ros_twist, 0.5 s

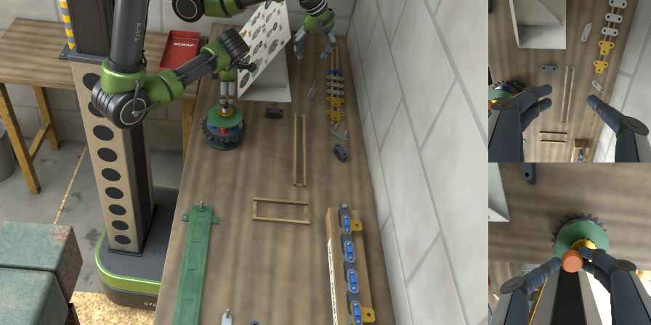R 219 36 970, 0 0 -100, 23 -97 1, 28, tips 0 -21 144, 12 23 147, -12 25 148. L 463 160 1082, 0 0 -100, 100 6 0, 52, tips 0 35 145, 12 -34 146, -12 -34 146. Base. Camera 340 -1113 1894, -2 69 -72, 99 12 8

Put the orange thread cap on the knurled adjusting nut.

right_twist: {linear: {x: -0.002, y: 0.000, z: 0.001}, angular: {x: 0.00, y: 0.00, z: 0.00}}
right_gripper: {position: 0.029}
right_thumb: {thumb_x: 0.000, thumb_y: -0.002, thumb_z: 0.000}
right_index: {index_x: 0.000, index_y: 0.003, index_z: -0.003}
right_middle: {middle_x: 0.000, middle_y: -0.001, middle_z: -0.002}
left_twist: {linear: {x: 0.000, y: 0.000, z: 0.000}, angular: {x: 0.00, y: 0.00, z: 0.00}}
left_gripper: {position: 0.052}
left_thumb: {thumb_x: 0.000, thumb_y: 0.000, thumb_z: 0.000}
left_index: {index_x: 0.000, index_y: 0.000, index_z: 0.000}
left_middle: {middle_x: 0.000, middle_y: 0.000, middle_z: 0.000}
cmd_vel: {linear: {x: 0.000, y: 0.000}, angular: {z: 0.000}}
